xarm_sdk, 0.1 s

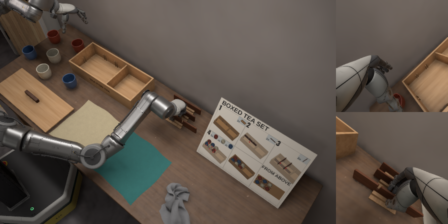R 741 -568 44, 0 0 -100, 98 19 0, 23, tips 15 30 134, 26 70 136, 7 69 136, -11 43 72. L 640 79 251, 0 0 -100, -100 0 0, 104, tips 9 10 133, 25 -112 135, 6 -113 135, -11 -113 131. Base. Camera 181 -1182 1300, 36 43 -83, 75 -66 -2
right.set_servo_cartesian([740.5, -568.4, 44.1, -179.9, 0.0, 100.7])
right.set_gripper_position(190)
right.move_thumb(15.2, 30.2, 134.0)
right.move_index(25.9, 70.1, 135.5)
right.move_middle(6.6, 69.1, 135.7)
right.move_ring(-10.8, 43.4, 71.5)
left.set_servo_cartesian([639.7, 79.2, 251.1, 179.9, 0.1, -90.0])
left.set_gripper_position(850)
left.move_thumb(8.8, 10.0, 133.1)
left.move_index(24.9, -112.4, 134.9)
left.move_middle(6.5, -112.6, 135.3)
left.move_ring(-11.3, -113.2, 131.3)
base.move(0.0, 0.0, 0.0)

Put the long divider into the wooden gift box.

right.set_servo_cartesian([740.9, -568.4, 44.2, -180.0, 0.0, 100.7])
right.set_gripper_position(74)
right.move_thumb(16.2, 44.2, 130.0)
right.move_index(24.9, 63.1, 133.5)
right.move_middle(6.6, 62.1, 132.7)
right.move_ring(-10.8, 43.4, 69.5)
left.set_servo_cartesian([639.6, 79.2, 251.1, 180.0, 0.1, -89.9])
